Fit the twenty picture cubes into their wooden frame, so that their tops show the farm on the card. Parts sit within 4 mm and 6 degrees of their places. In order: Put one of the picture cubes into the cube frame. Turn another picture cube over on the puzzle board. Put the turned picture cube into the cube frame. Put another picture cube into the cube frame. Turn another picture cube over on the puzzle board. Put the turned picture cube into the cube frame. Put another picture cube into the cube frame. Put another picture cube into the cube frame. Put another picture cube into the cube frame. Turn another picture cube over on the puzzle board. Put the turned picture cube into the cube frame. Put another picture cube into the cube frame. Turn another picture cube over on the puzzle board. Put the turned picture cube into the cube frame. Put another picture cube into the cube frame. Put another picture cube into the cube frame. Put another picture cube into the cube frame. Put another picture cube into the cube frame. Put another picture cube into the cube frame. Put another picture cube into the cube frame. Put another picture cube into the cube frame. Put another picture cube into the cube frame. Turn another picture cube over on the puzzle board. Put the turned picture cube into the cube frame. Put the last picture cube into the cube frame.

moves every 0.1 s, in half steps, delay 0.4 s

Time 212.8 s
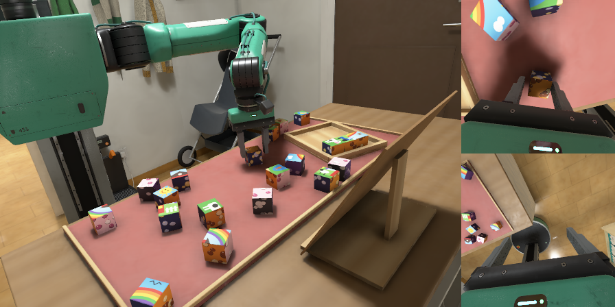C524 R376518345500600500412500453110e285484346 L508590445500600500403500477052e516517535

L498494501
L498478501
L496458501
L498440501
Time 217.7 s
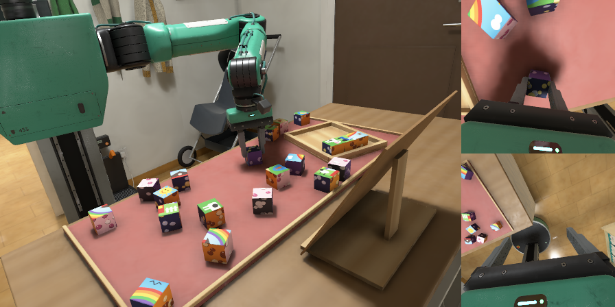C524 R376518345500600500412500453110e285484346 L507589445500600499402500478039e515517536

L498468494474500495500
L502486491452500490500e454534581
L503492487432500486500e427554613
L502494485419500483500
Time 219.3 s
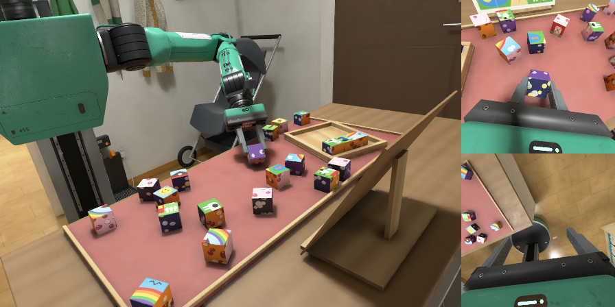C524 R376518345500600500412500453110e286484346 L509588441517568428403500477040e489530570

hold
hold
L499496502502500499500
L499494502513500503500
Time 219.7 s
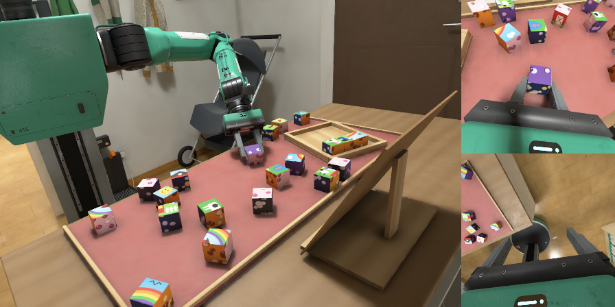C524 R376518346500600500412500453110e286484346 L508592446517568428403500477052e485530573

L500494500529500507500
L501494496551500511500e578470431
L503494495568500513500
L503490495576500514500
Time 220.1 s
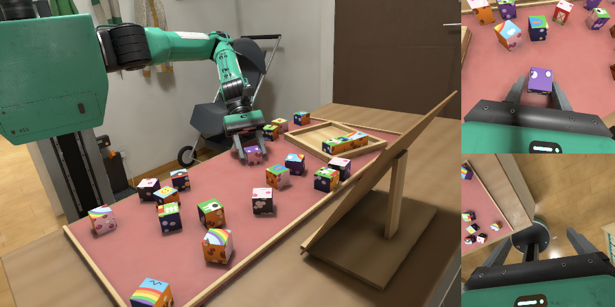C524 R376518346500600500412500453110e286484346 L508592446516570431403500477052e486529573

L499490498577500516500
L498488499561500512500
L498490499544498509500
L499494502524498504500
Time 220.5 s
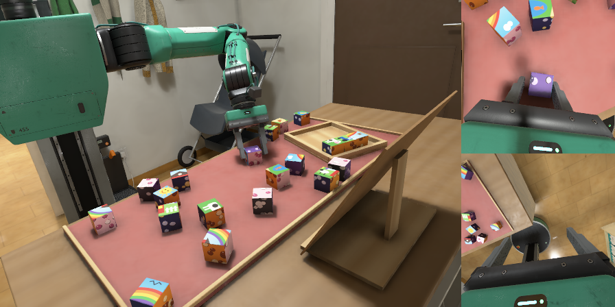C524 R376518345500600500412500453110e286484346 L508591445506596473403500478052e505521554

hold
hold
L498498501
hold
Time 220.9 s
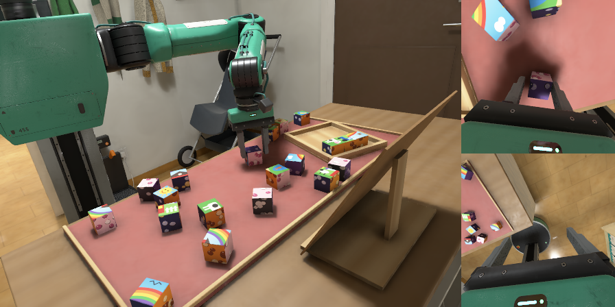C524 R376518345500600500412500453110e285484346 L508590445500600500403500477052e515517535

L493498504
L489498507500498500483
hold
hold
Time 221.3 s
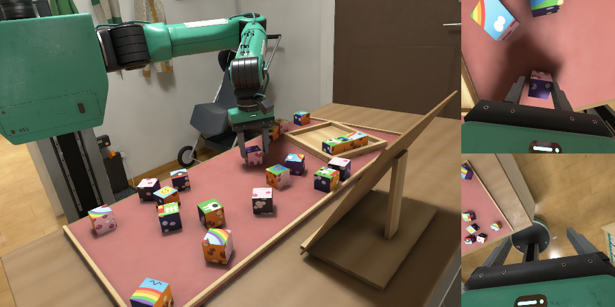C524 R376518345500600500412500453110e285484346 L508590445500600500403500477052e516517535

L498498501
L498494501
L498478501
L498458501
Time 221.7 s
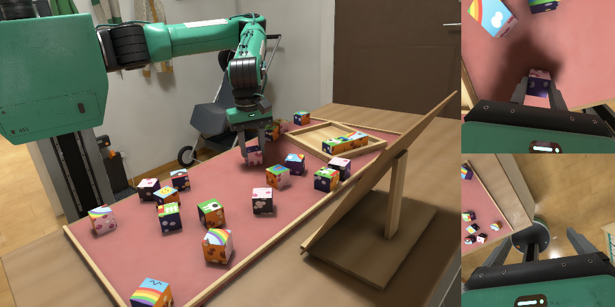C524 R376518345500600500412500453110e285484346 L507590445500600500403500476039e515517536

L498442501
L498434501498500499500
L499448498489500497500
L501468496474500495500
L502486491451502488500e452536582
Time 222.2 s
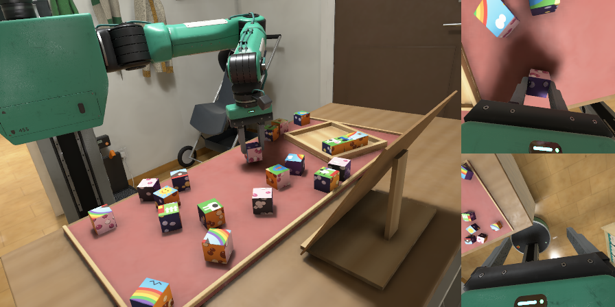C524 R376518345500600500412500453110e285484346 L507583445500600500403500476039e515517537

L503494487431502484500
L502494483421502482500
L502492485421502484500e398554613
L501490487436502486500e414548581
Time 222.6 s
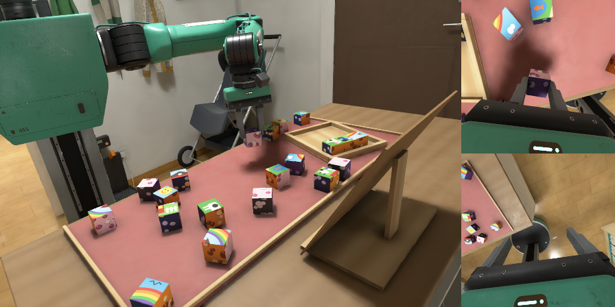C524 R376518345500600501412500453110e285484346 L508575444505598481403500476039e509520547

L500496492458502491500e444532546
L499528496478500496500e474516520
L498560501491500498509e495504504
L497564503e509492493
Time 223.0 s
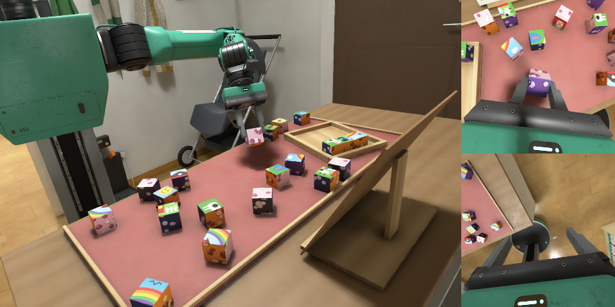C524 R376518346500600500412500453110e285484346 L509574441515575435403500477039e491531569

L497552505e516480489
L495534512
L492524523
L491520527
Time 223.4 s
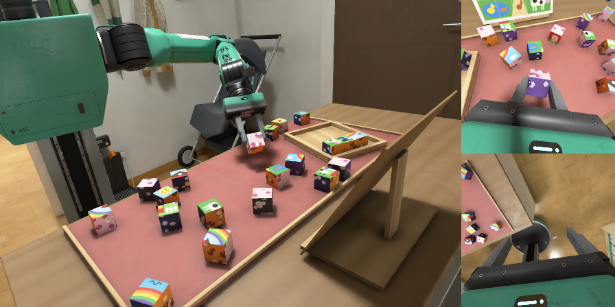C524 R376518345500600500412500453110e286484346 L509582440517568428403500477039e488532571

L493524527502500501512
L496516516
hold
hold
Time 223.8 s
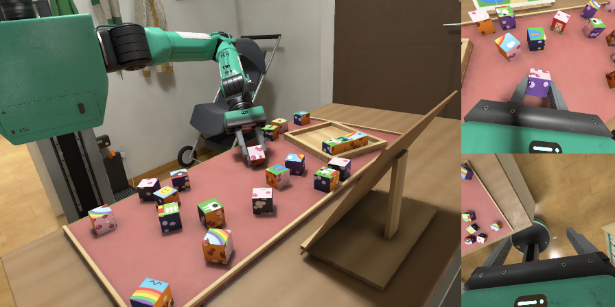C524 R376518345500600500412500453110e286484346 L508590444517567428403501477040e486530573

L498496501502500499500
L498496501513500503500
L500494500528500505500
L501494498550500509500e575472434
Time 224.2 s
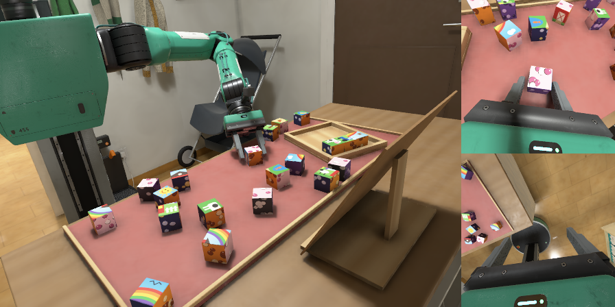C524 R376518345500600500412500453110e286484346 L508592446517568429403500477052e485530573

L501494496568498514500
L501490496577498516500
L499488496577500516500
L499488498561500512500
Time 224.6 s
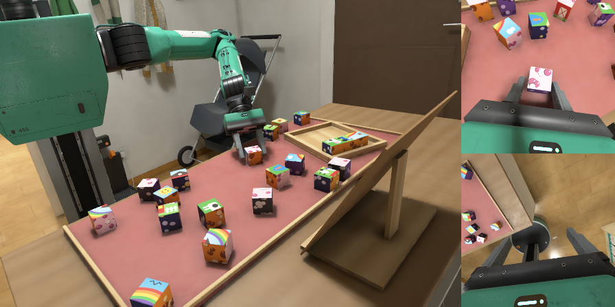C524 R376518346500600500412500453110e286484346 L508592446515578439403500477052e493526567

L498490499544500509500
L499494502522500504500
hold
L499498502502500499500
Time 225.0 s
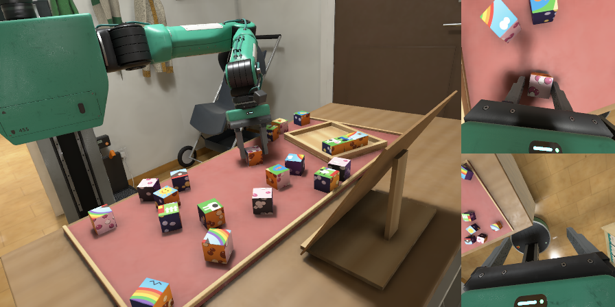C524 R376518345499600500412500453110e286484346 L508590444502599490403500477052e513518541

hold
hold
L496498501
L492498502500500500483
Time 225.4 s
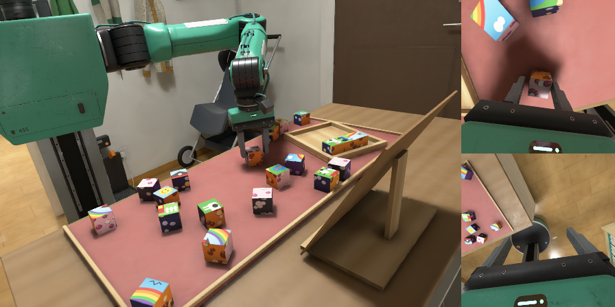C524 R376518346500600500412500453110e285484346 L508590445500600499403500477052e516517535

hold
hold
hold
L496494501
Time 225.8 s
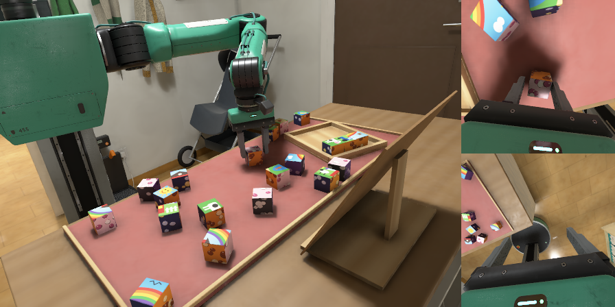C524 R376518345500600500412500453110e285484346 L508590445500600500403500477048e516517535

L497478503
L499458502
L498442501
L498436501498500499500
L499448498489500497500
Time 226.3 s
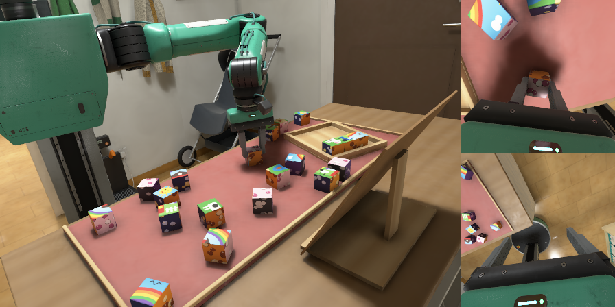C524 R376518345500600500412500453110e285484346 L507589445500600500403500477039e515517535

L501468496473500493500
L502486491449500489500e452534582
L503494487430500486500e425554614
L502494485421500484500
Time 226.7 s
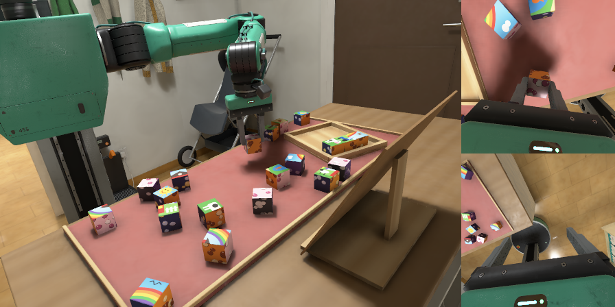C524 R376518345500600500412500453110e285484346 L507578445501600498403500478039e514517539

L500490485421502484500
L499492490438502486500
L498498494458500491500e442534547
L499528496478500496500
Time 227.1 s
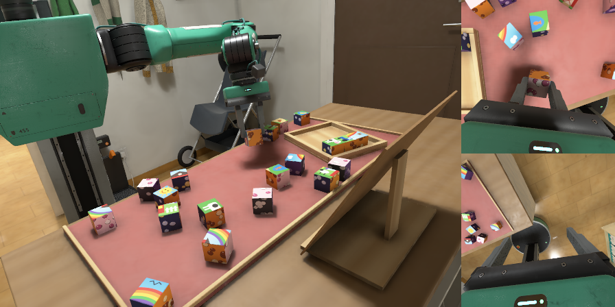C524 R376518346500600500412500453110e285484346 L508575442509592461403500477039e500526559

L498558501491500498509
L497564503
L497552505e514482492
L495536514
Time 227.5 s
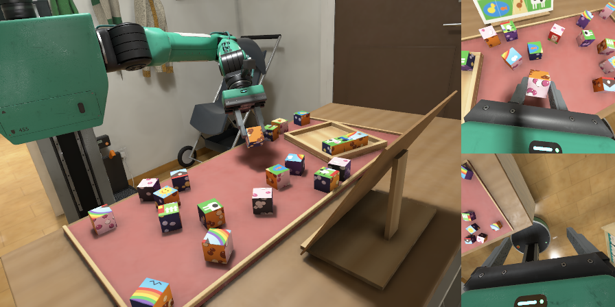C524 R376518345500600500412500453110e286484346 L509576440517568429403500477039e487533571

L492526523
L491522529
L492522525502500499512
L496516516
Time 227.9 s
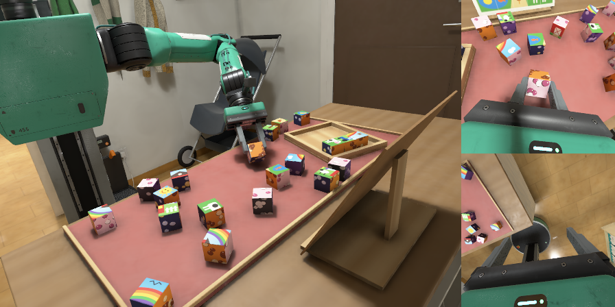C524 R376518345500600500412500453110e286484346 L509588441517568429403500477040e489530570

hold
hold
L498498501502500501500
L498496501513500503500
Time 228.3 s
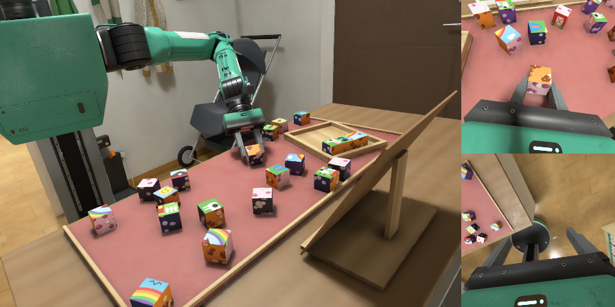C524 R376518346500600500412500453110e286484346 L508592446517568429403500477052e485530573

L500494500528500505500
L501494498549500512500e573474434
L501494496568500514500
L501490496577500516500
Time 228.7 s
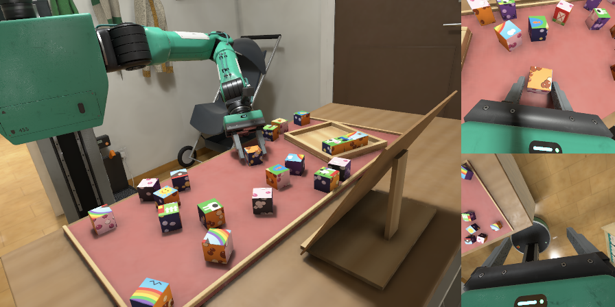C524 R376518345500600500412500453110e286484346 L508593446517569430403500477052e487529572

L499488496576500514500
L499488498561500512500
L498490501544500509500
L499494502522498504500
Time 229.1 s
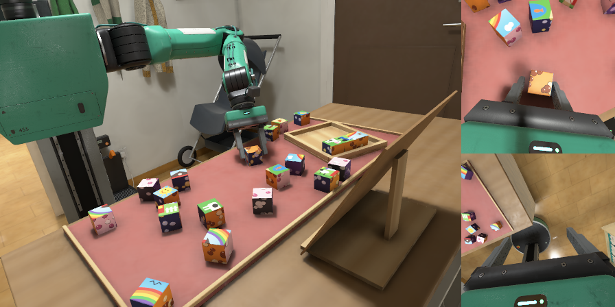C524 R376518345500600500412500453110e286484346 L508591445509591461403500478052e505522554

hold
L499498502502500499500
L498498501
hold
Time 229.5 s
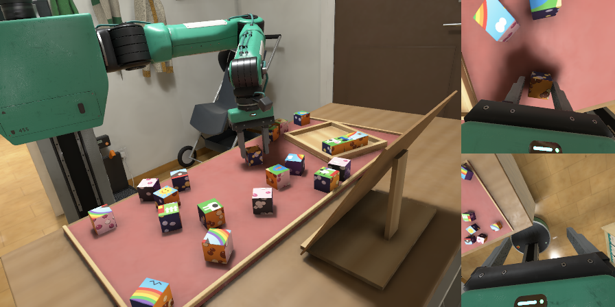C524 R376518345500600500412500453110e285484346 L508590444500600499403500477052e515517536

hold
L495498504
L491496505500500500483
L491496505
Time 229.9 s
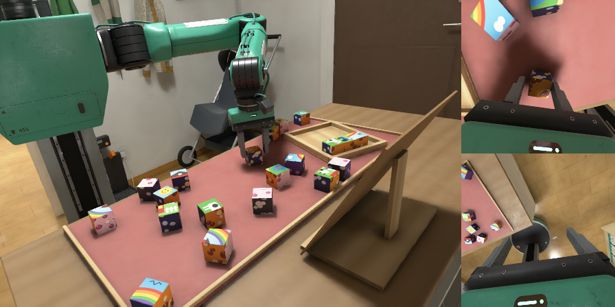C524 R376518345500600500412500453110e285484346 L508590444500600500403500477052e516516535

hold
hold
L498494501
L498478501
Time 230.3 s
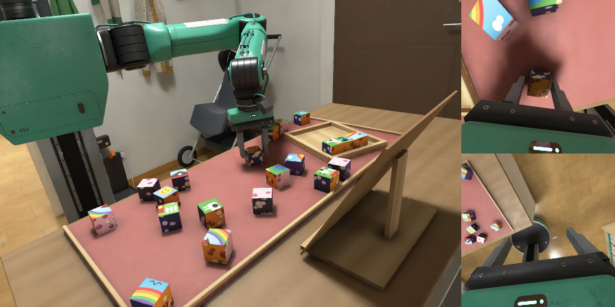C524 R376518345500600500412500453110e285484346 L507590445500600500403500477039e516517535

L498460501
L498442501
L498436501498500499500
L499448498489500497500
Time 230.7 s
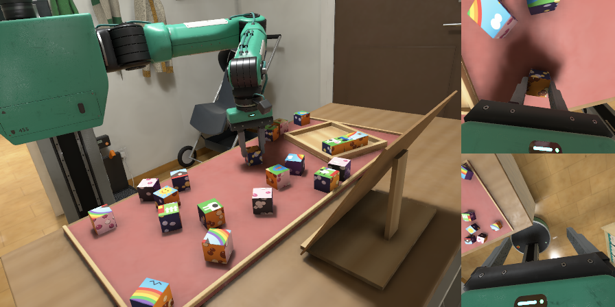C524 R376518345500600500412500453110e285484346 L507588445500600500403500477039e515517536

L501468496474500495500
L502486491449500489500e452534582
L503492487430500486500e425552614
L502494485421500482500e407558621
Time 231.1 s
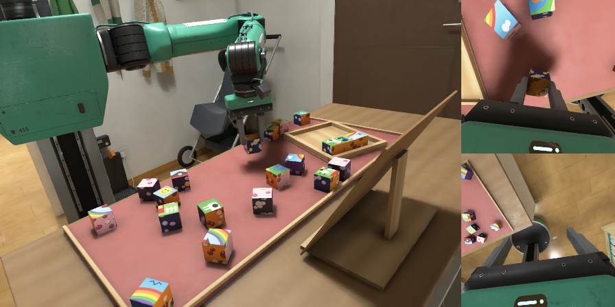C524 R376518345500600500412500453110e285484346 L507578445501600498403500478039e514517539

L502490485421502482500e398558611
L499492490438502486500e416546579
L500498494458500491500e442532547
L499530496478500496500
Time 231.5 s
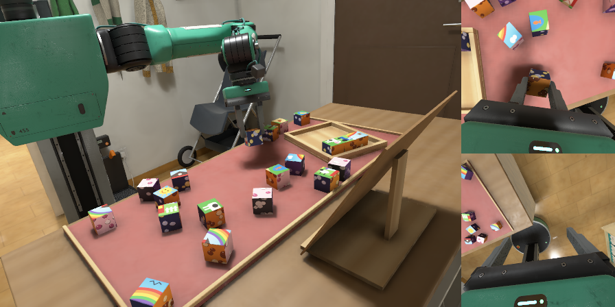C524 R376518346500600500412500453110e285484346 L508575443509592461403500477039e500526559

L498558499491500498509
L496564501
L497552505e514484492
L494534514
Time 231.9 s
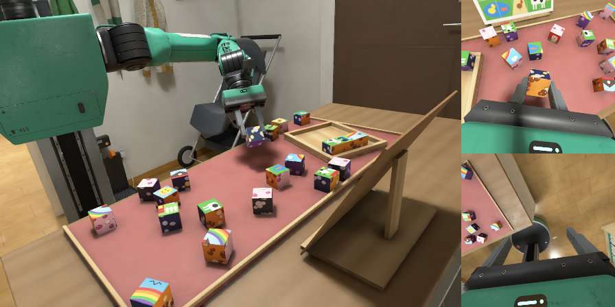C524 R376518345500600500412500453110e286484346 L509575441517569430403501477039e487533571

L492524523
L491520529501500502500
L493524527502500501512
L496516516
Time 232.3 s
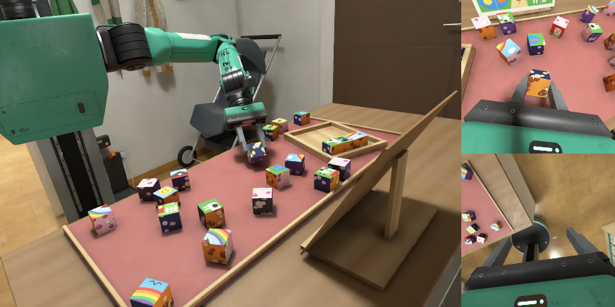C524 R376518345500600500412500453110e286484346 L509588441517568428403500477040e488531571

hold
hold
L498496501502500499500
L500496500513500503500
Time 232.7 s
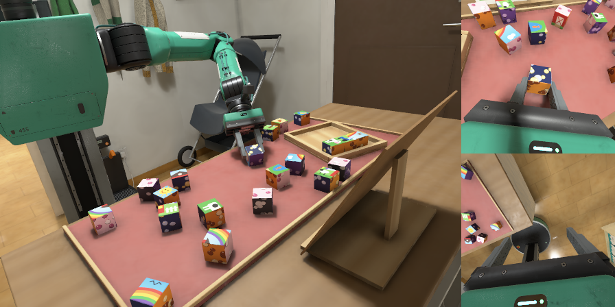C524 R376518346500600500412500453110e286484346 L508592446517568429403500477052e485530573

L500494500529500507500
L501494498551500511500e576470436
L501494496568500513500
L501490496576500514500
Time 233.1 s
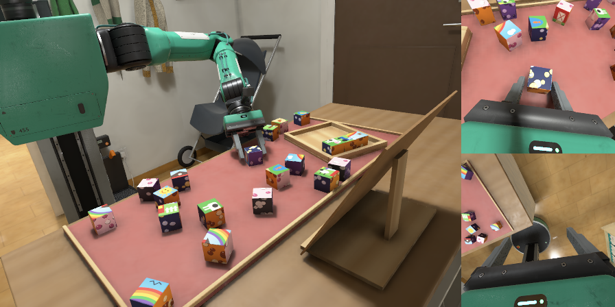C524 R376518346500600500412500453110e286484346 L508592446516571431403500477052e487529572

L499490496575500517500
L499488498561500512500
L498490501544500509500
L499494502522500504500
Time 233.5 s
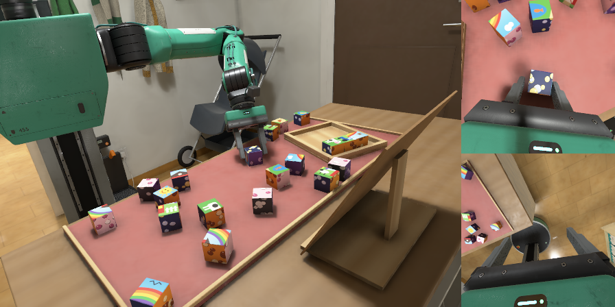C524 R376518345500600500412500453110e286484346 L508591445509591461403500477052e505522554

hold
L498498501502500499500
hold
hold
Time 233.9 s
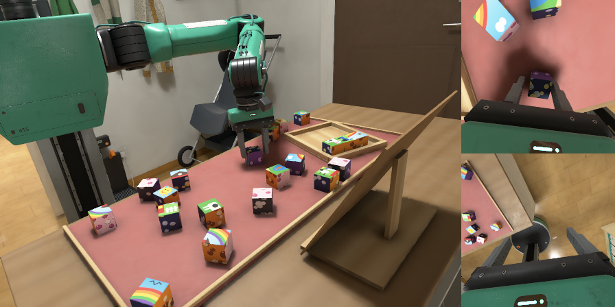C524 R376518345500600500412500453110e285484346 L508590444500600499403500478052e515517536

L496498501
L493498504500500500483
hold
hold
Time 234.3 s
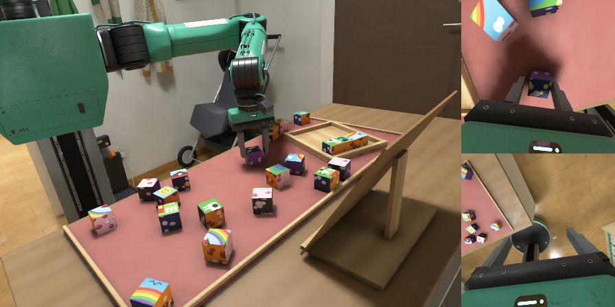C524 R376518345500600500412500453110e285484346 L508590444500600500403500478052e516516535

hold
L498496501
L498480501
L498458501
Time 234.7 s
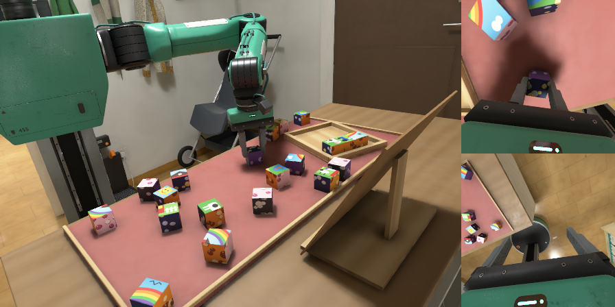C524 R376518345500600500412500453110e285484346 L508590445500600500403500478039e516517535

L498440501
L498434501498498499500
L499448498489498497500
L501468496473500493500
L500486492449502489500e452534582
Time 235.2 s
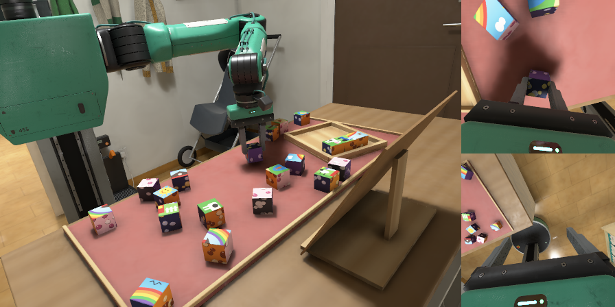C524 R376518345500600500412500453110e285484346 L508584445500600500402500478039e515516536

L501492487430500486500e425554614
L500494485421500484500
L500490485421502482500
L500492492438502486500
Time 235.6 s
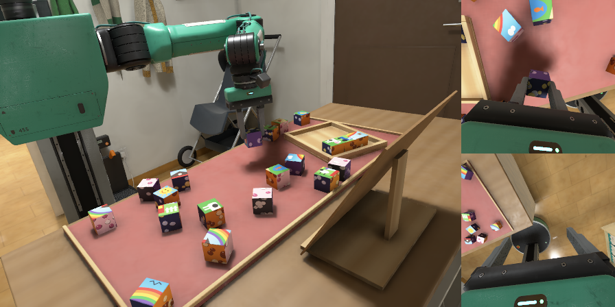C524 R376518345500600500412500453110e285484346 L508576443505598481403500477039e510519547

L498498494458500491500e441534551
L499530496478500496500
L498558499491500498509
L499564502
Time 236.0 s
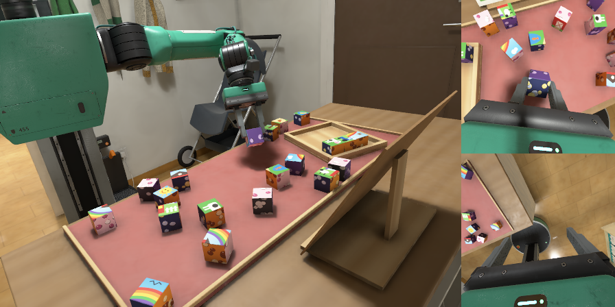C524 R376518346500600500412500453110e285484346 L509574441515578439403500477039e491530568

L497552505e514484490
L494534514
L492524523
L491522529
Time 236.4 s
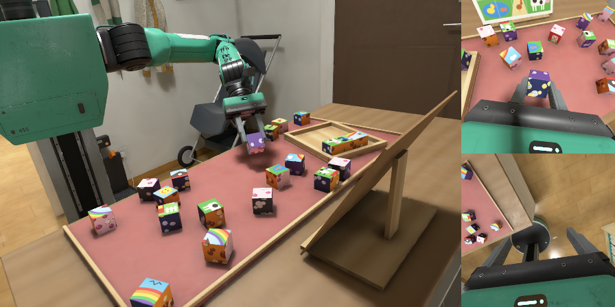C524 R376518345500600500412500453110e286484346 L509582440517568428403500477039e488532571

L493524527502500501512
L496516516
hold
hold
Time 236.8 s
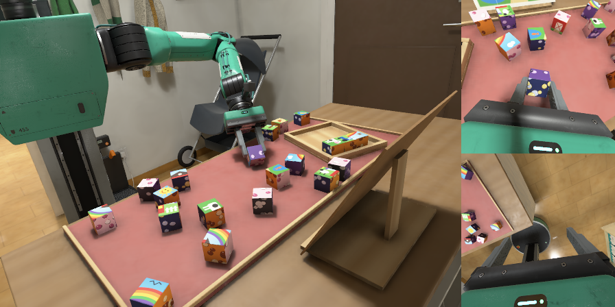C524 R376518345500600500412500453110e286484346 L508589443517567428403500477040e486530573

hold
L498496501513500501500
L500494500528500505500
L501494496551500511500e578470435
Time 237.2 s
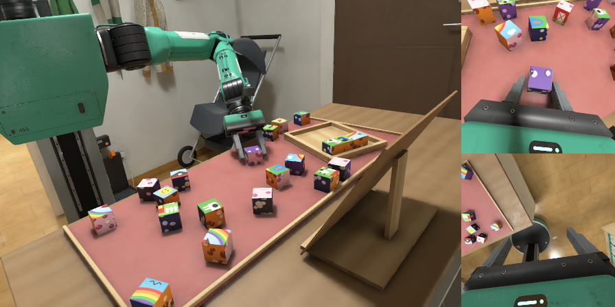C524 R376518345500600500412500453110e286484346 L508592446517568429403500477052e485530573

L501494496568500514500
L501490496577500516500
L499488498577500516500
L499488498561500512500
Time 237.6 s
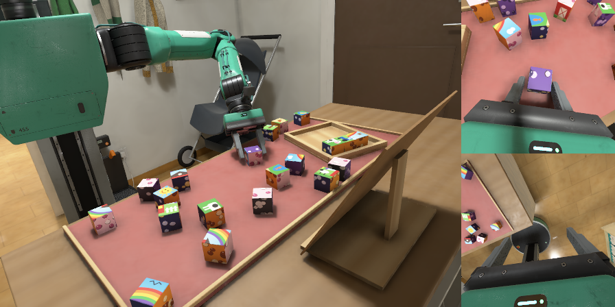C524 R376518346500600500412500453110e286484346 L508592446515578439403500477052e494526567

L498492499541500507500
L499494502522500504500
L499496502
hold
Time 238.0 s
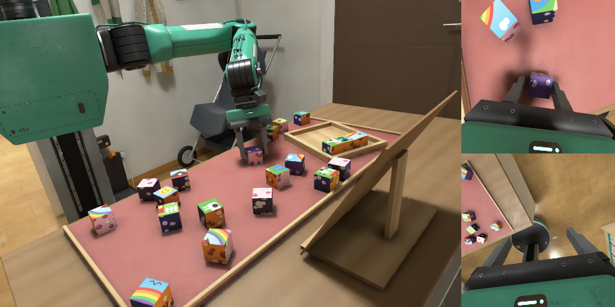C524 R376518345499600500412500453110e286484346 L508590444502599490403500478052e513518541

hold
L494498502500498500500
L492498502500496500483
L493498504
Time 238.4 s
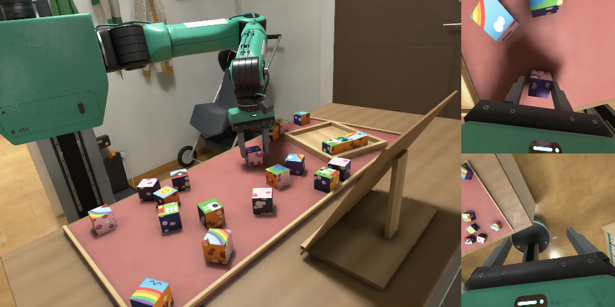C524 R376518346500600500412500453110e285484346 L508590445500600500403500478052e516517535

hold
hold
L498494501
L498478501
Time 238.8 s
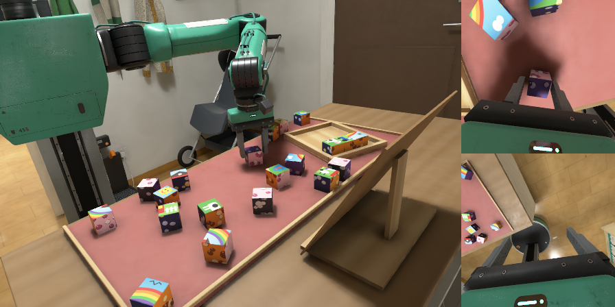C524 R376518345500600500412500453110e285484346 L507590445500600500403500476040e515517535

L498460501
L498442501
L498434501499500498500
L499448498489500497500
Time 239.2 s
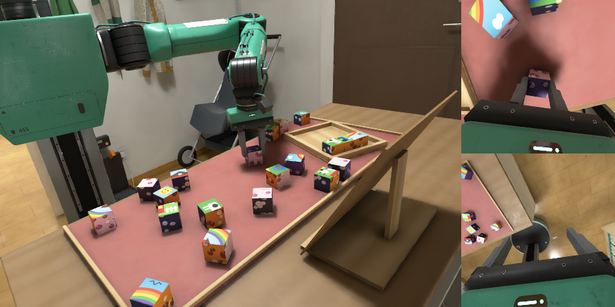C524 R376518345500600500412500453110e285484346 L507588445500600500403500476039e515517536

L500468494473500493500
L502486491451500488500e453532579
L503494487431502484500e427550613
L502494485421502482500e406560625
